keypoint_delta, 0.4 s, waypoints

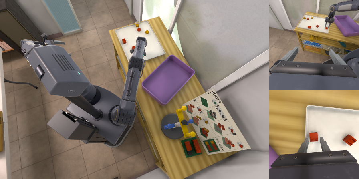R 75 1114 748, 0 100 0, -53 0 85, 40. L -476 840 628, 67 62 41, 52 0 -85, 110. Base. Camera 1156, 2 94 35, 100 -2 0

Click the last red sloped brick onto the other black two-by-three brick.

R499512499 L500500500 B500500500
